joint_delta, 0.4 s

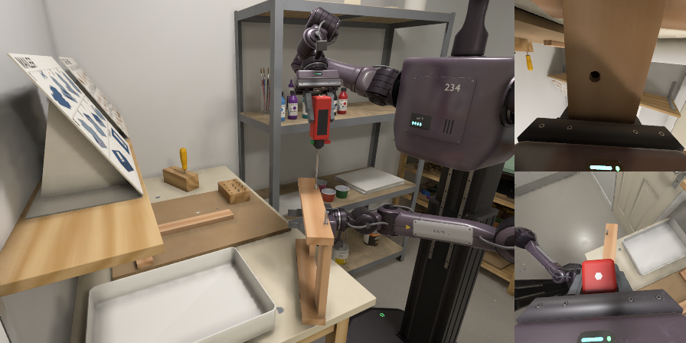R joints 119 63 -83 124 -72 31 96, 419 -112 437, 18 52 -83, 94 -34 0, 42. L joints 6 7 -69 87 39 1 10, 462 -160 129, 86 -50 0, 50 86 1, 59. Torso joints 787. Base. Camera 890 482 574, -41 -84 -36, -90 44 -1

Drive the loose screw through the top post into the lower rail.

R493505499508506493500490 L502501497503502493485490 B500500500
